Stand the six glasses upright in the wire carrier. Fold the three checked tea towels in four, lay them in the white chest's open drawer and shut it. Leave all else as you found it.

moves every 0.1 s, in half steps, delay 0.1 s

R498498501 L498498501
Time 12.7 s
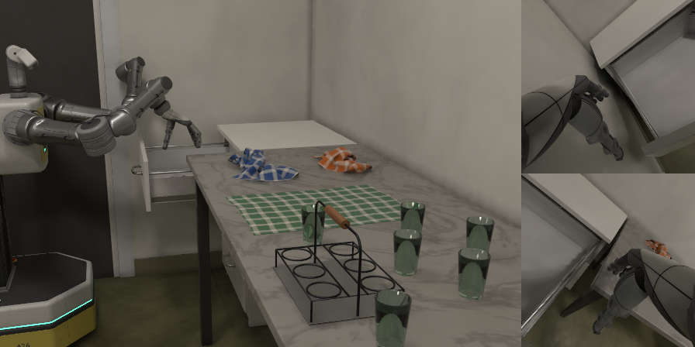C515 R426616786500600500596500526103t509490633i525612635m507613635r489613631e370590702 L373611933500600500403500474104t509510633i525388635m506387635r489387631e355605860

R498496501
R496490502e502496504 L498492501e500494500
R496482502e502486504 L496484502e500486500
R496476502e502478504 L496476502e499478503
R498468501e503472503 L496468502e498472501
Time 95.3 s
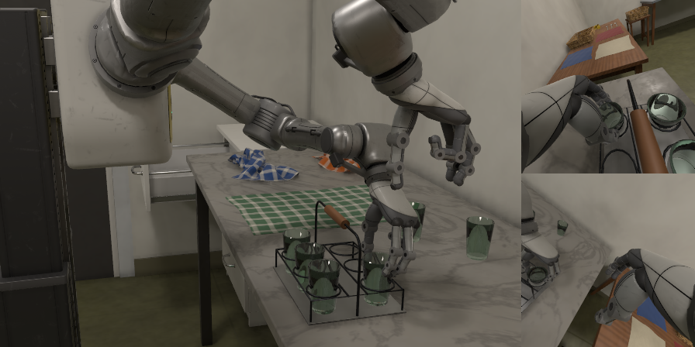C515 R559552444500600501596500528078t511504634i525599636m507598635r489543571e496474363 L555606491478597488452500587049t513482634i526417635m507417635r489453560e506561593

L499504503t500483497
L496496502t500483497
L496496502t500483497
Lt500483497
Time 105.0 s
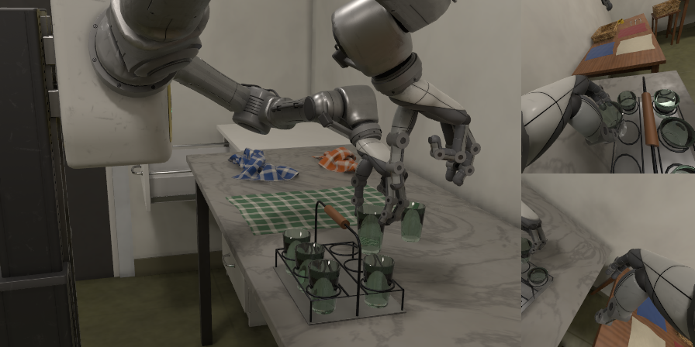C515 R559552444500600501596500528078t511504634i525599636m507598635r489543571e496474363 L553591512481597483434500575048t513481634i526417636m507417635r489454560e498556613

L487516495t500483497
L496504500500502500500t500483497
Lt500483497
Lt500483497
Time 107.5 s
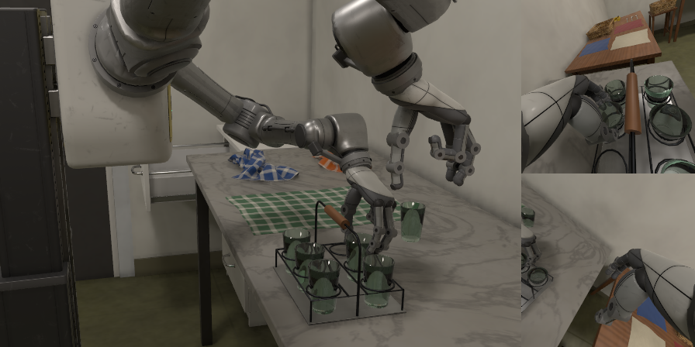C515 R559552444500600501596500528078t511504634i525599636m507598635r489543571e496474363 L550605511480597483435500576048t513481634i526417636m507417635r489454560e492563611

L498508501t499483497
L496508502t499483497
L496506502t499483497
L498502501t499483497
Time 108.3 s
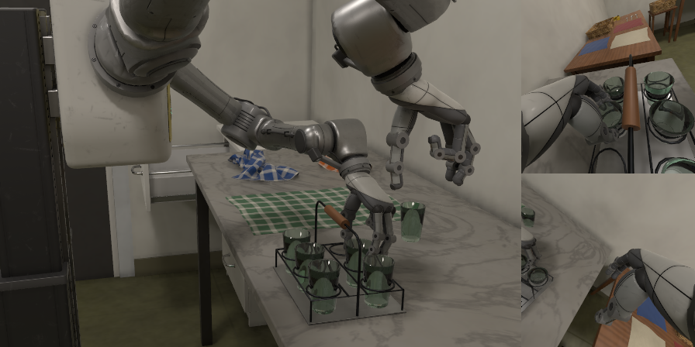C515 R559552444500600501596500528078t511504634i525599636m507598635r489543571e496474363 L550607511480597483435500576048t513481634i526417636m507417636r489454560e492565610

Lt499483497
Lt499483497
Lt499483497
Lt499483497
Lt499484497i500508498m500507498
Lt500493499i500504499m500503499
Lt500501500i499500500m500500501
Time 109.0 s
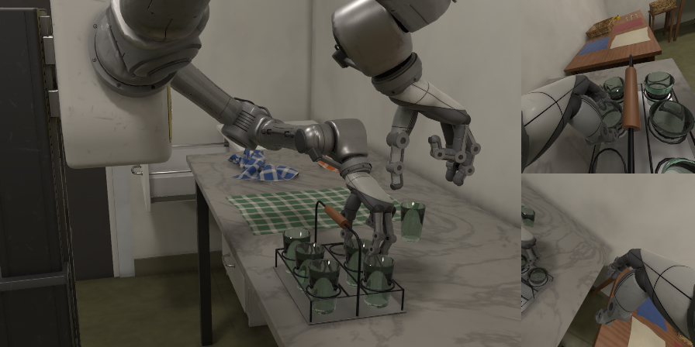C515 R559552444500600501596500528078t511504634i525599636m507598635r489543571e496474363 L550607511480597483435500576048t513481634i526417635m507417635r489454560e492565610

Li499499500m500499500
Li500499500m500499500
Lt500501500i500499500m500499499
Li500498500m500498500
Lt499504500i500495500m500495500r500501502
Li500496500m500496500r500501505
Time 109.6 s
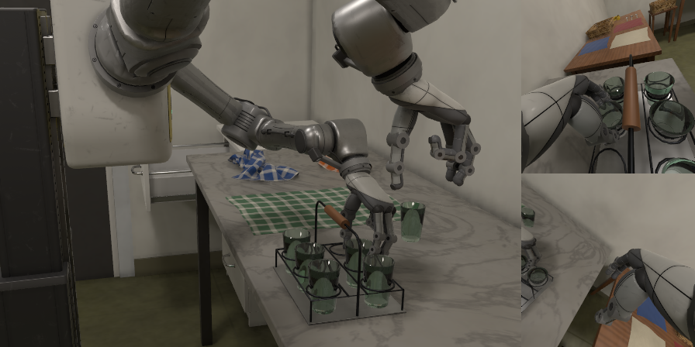C515 R559552444500600501596500528078t511504634i525599636m507598635r489543571e496474363 L550607511480597483435500576053t513484634i526415635m507415635r489454560e492565610

Li500498500r500502508
Lt500501500r500502507
L496478502r500501505
L499448503r500501503
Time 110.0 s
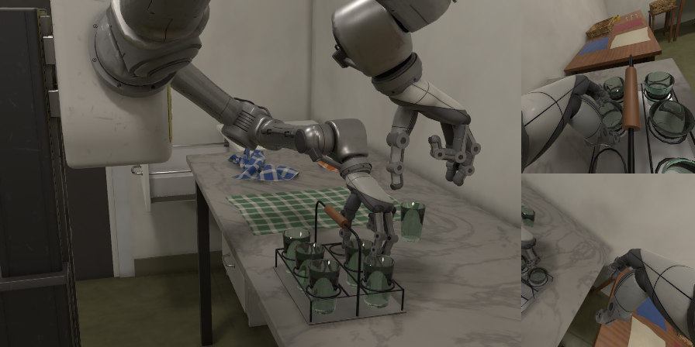C515 R559552444500600501596500528078t511504634i525599636m507598635r489543571e496474363 L550607511480597483435500576060t512487634i526411635m507411635r489456567e492565610

L504432505r500500502
L511430504
L509450505r500500501
L503476503
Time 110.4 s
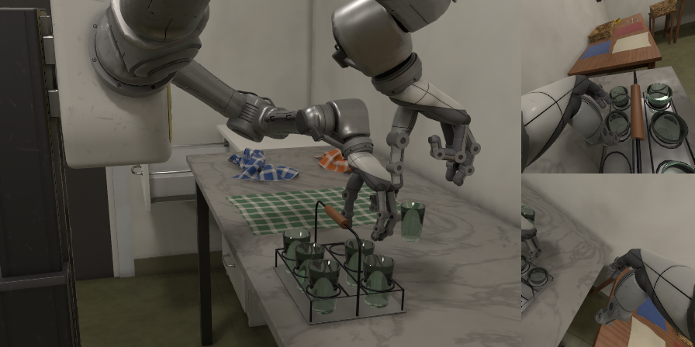C515 R559552444500600501596500528078t511504634i525599636m507598635r489543571e496474363 L550597511481597483435500576060t512487634i526411635m507411635r489457570e496559612

hold
hold
hold
hold
L515490515t500501500i500499500m500498500
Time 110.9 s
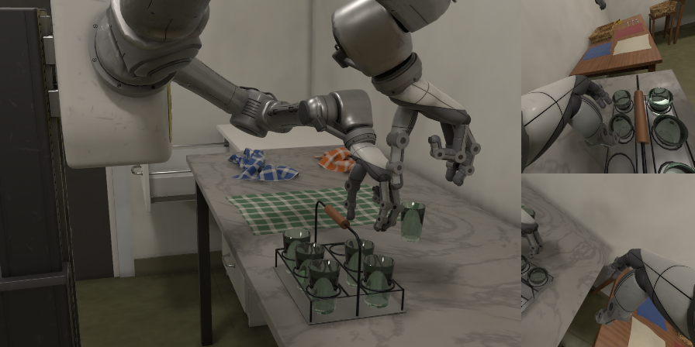C515 R559552444500600501596500528078t511504634i525599636m507598635r489543571e496474363 L552592512480597483435500576060t512487634i526411635m507411635r489457571e497557612

L536482532
L556474548t499504500i500496500m500496500
L566472561t500501500i500499500m500499500
L562476573500490500500t499504500i500496500m500496500
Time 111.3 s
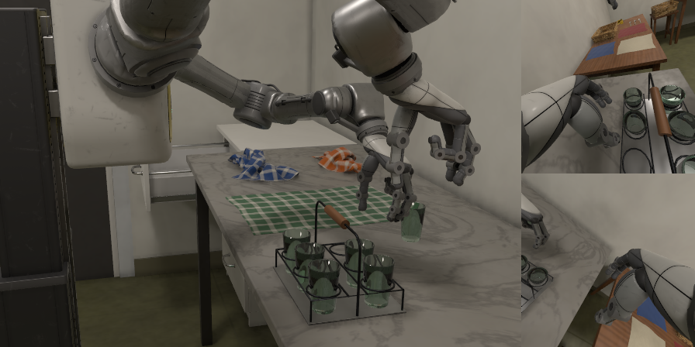C515 R559552444500600501596500528078t511504634i525599636m507598635r489543571e496474363 L561589519480597483435500576065t512489634i526409635m507408635r489457571e499553614

L553484582500480500500t500501500i500499500m500499500
L544492590500474500500t499504500i500496500m500497500
L539496594500470500500t500501500i500499500m500499500
L536498593502470499500t499503500i500497500m500497500
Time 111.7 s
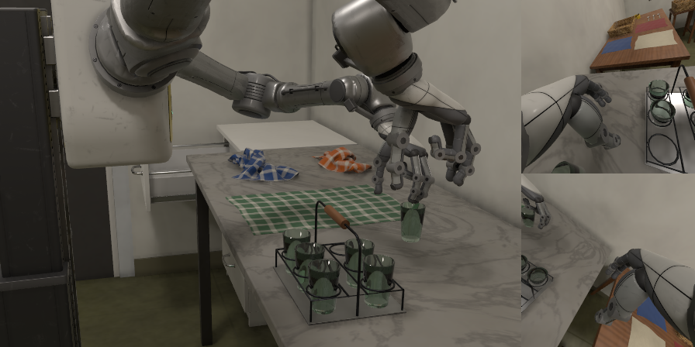C515 R559552444500600501596500528078t511504634i525599636m507598635r489543571e496474363 L572586537482596480425500566070t512492634i526406635m507406635r489457571e497547621

L538498592501470497500t500501500i500499500m500499500
L538500592502468499500t500503500i500497500m500497500
L540502592500470500500
L545508587500480500500
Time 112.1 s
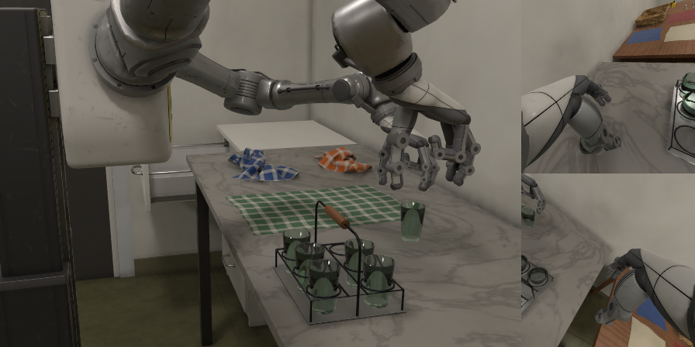C515 R559552444500600501596500528078t511504634i525599636m507598635r489543571e496474363 L581586556487597477412499547075t511494634i526404635m507403635r489457571e491546627

L546520580501490497500
L539540559501496497500
L525556537
L510558518
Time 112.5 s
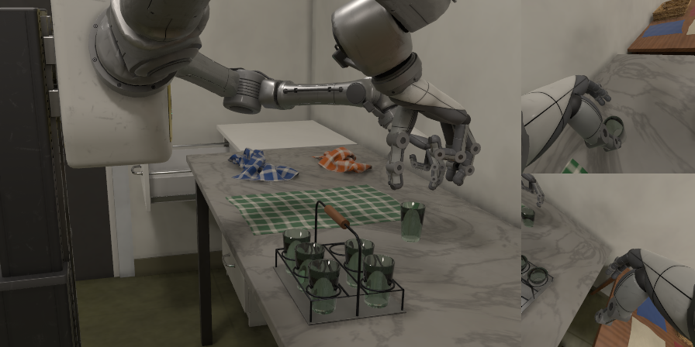C515 R559552444500600501596500528078t511504634i525599636m507598635r489543571e496474363 L590593571489596476409500541077t511495634i526403635m507402635r489457571e490546628

L500548504t500499500i500501500
L496542500m500501500
L497536499i500502500m500502500
L498530501t500496500i500502500
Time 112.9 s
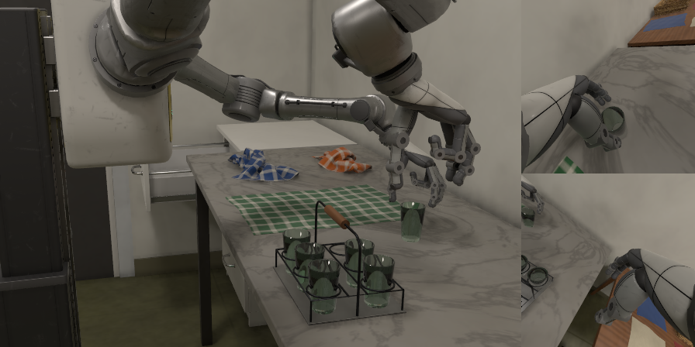C515 R559552444500600501596500528078t511504634i525599636m507598635r489543571e496474363 L590603572489597476409500541076t511495634i526403635m507403635r489457571e490550625

L498524501t500499500
L496516502t500497500i500502500m500502500
L496510502t500501500i500501500m500501500
Lt500501500
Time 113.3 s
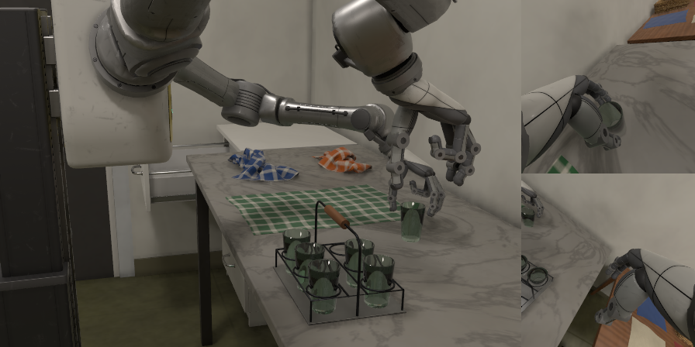C515 R559552444500600501596500528078t511504634i525599636m507598635r489543571e496474363 L590608572490597476409500541071t512492634i526406635m507405635r489457571e490553624

Lt500501500
Lt500499500i500502500m500502500
Lt501495500i500506500m500505500
Lt501492500i500509500m500509500
Lt502489500i500510500m500510500
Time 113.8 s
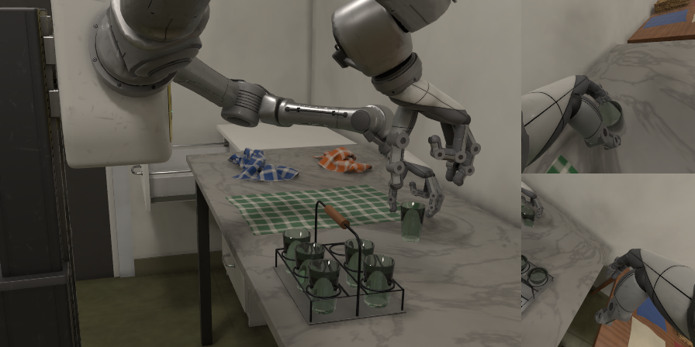C515 R559552444500600501596500528078t511504634i525599636m507598635r489543571e496474363 L590608572490597476409500541065t512490634i526410635m507408635r489457571e490553624

Lt502489500i500510500m500511500
Lt501491500i500505500m500505500
Lt500501500i499500500m500501500
Lt500494499i499503499m500502499r500500499
Lt501487498i499507499m499506498r500500497
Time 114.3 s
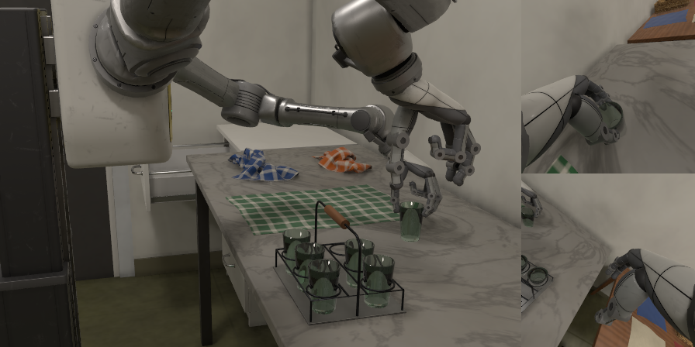C515 R559552444500600501596500528078t511504634i525599636m507598635r489543571e496474363 L590608572490597476409500541051t513483634i526417636m507417636r489457571e490553624

Lt501483497i499509499m499508498
Lt501484497r500500497
Lt501482497i499510499m500509498r500500497
Lt501483497r500500497
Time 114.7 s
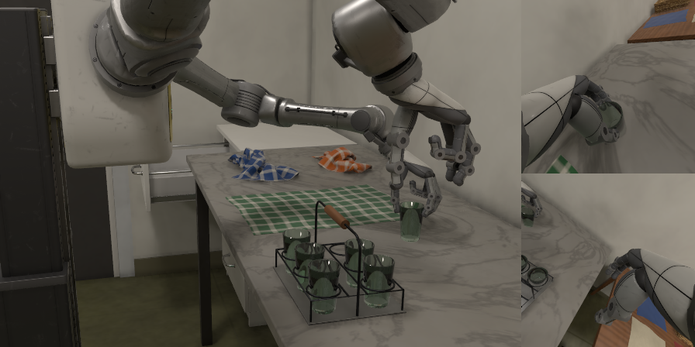C515 R559552444500600501596500528078t511504634i525599636m507598635r489543571e496474363 L590608572490597476409500541048t513482634i525417635m506417635r489457568e490553624

Lt501483497r500500497
Lt501483497r500499497
L498494501t500483497r500499497
L497476499t500483497r500499497
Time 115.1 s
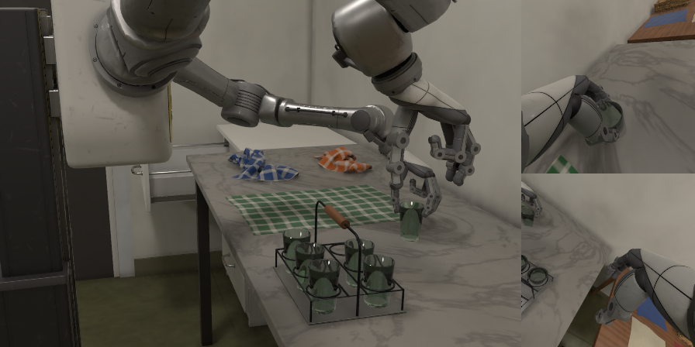C515 R559552444500600501596500528078t511504634i525599636m507598635r489543571e496474363 L590608572490597476409500541048t513482634i526417636m507418635r489456564e490553624

L494456496t500483497r500499498
L478444485500506500500t500483497r500499498e501474517
L460444469500512500500t500483497r500499499e497476519
L447458453500518500500t500483497r500498499e493488514
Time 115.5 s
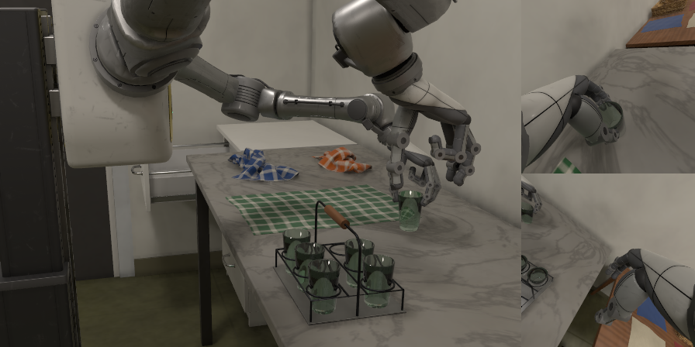C515 R559552444500600501596500528078t511504634i525599636m507598635r489543571e496474363 L588599570489597477410500543048t513482634i526418636m507418635r489455561e489550626

L438472444500520500500t500483497e493496509
L435480441499520503500t500483497
L436482443499520503500t500483497
L436482443498520501500t500483497
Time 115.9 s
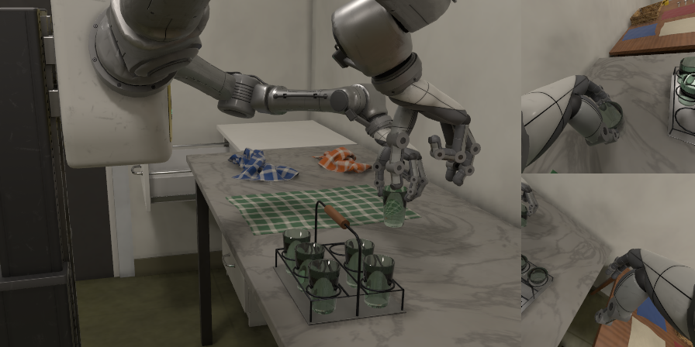C515 R559552444500600501596500528078t511504634i525599636m507598635r489543571e496474363 L575594558486597479417500555048t513482634i526418636m507418635r489453560e487548629

L435480441498520501500t500483497
L433480442498520501500t500483497
L433482442500520500500t500483497
L433490442500518500500t499483497
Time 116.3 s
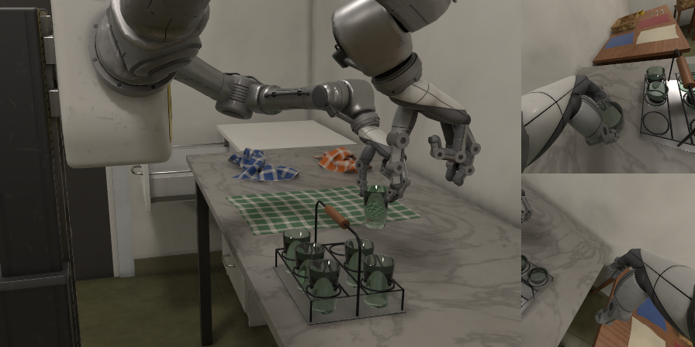C515 R559552444500600501596500528078t511504634i525599636m507598635r489543571e496474363 L562590546483597481425500566048t513482634i526418636m507418635r489453560e486549630

L434496444499514503500t499483497
L437504451499510503500t499483497
L443512459498508501500t499483497
L459520472t499483497
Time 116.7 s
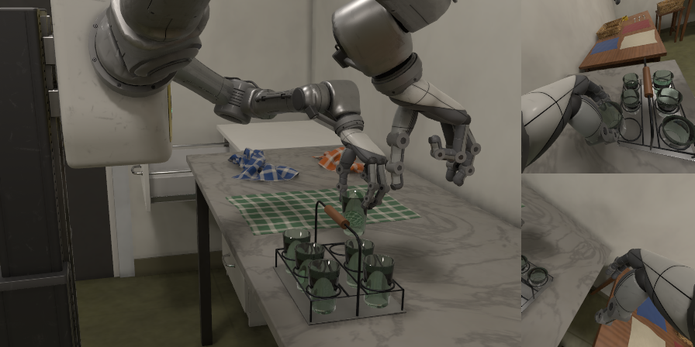C515 R559552444499600501596500528078t511504634i525599636m507598635r489543571e496474363 L549590534481597483432500573048t513482634i526418636m507418635r489453560e485552628

L478522484t499483497
L489516494t499483497
Lt499483497
Lt499483497
